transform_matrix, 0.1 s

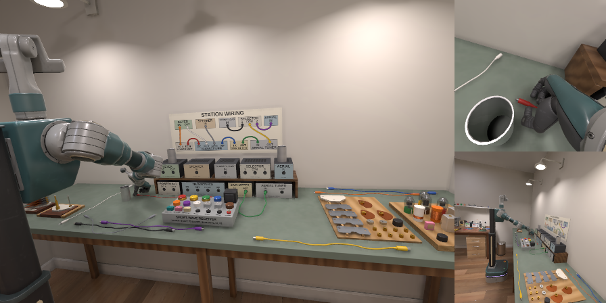R 675 154 12, 3 44 -90, 100 -5 1, 12, tips 18 28 106, 17 66 108, 6 43 74, -10 40 66, -21 39 60. Base. Camera -454 -697 529, 95 21 -21, 21 -98 -6
matrix: 0.035 0.999 0.033 0.675 0.897 -0.046 0.439 0.154 0.440 0.014 -0.898 0.012; gripper: 0.012; thumb: 0.018 0.028 0.106; index: 0.017 0.066 0.108; middle: 0.006 0.043 0.074; ring: -0.010 0.040 0.066; little: -0.021 0.039 0.060
base: 0.000 0.000 0.000

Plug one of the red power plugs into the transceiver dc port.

matrix: 0.035 0.999 0.032 0.676 0.897 -0.046 0.440 0.157 0.441 0.013 -0.897 -0.001; thumb: 0.018 0.027 0.106; middle: 0.006 0.044 0.073
